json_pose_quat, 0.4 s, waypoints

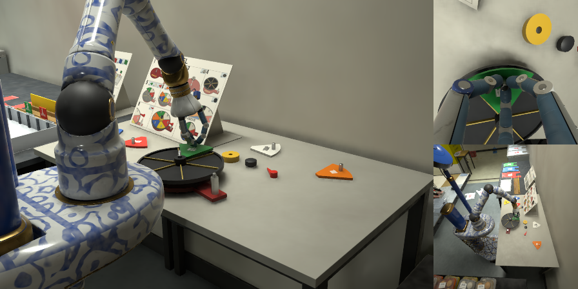R 523 175 81, 16 -17 -97, -17 -97 14, 8, tips 0 -14 145, 8 5 144, -11 6 145. Base. Camera -428 -812 576, 68 64 -35, 68 -73 -2
{"arm": {"position": [0.523, 0.175, 0.081], "rotation": [0.080, 0.990, -0.080, 0.089], "gripper": 0.008, "thumb": [0.000, -0.014, 0.145], "index": [0.008, 0.005, 0.144], "middle": [-0.011, 0.006, 0.145]}, "base": [0.000, 0.000, 0.000]}

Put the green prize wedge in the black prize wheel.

{"arm": {"position": [0.519, 0.174, 0.074], "rotation": [0.081, 0.990, -0.081, 0.084], "gripper": 0.000, "thumb": [0.000, -0.009, 0.143], "index": [0.003, 0.002, 0.141], "middle": [-0.004, 0.002, 0.141]}}
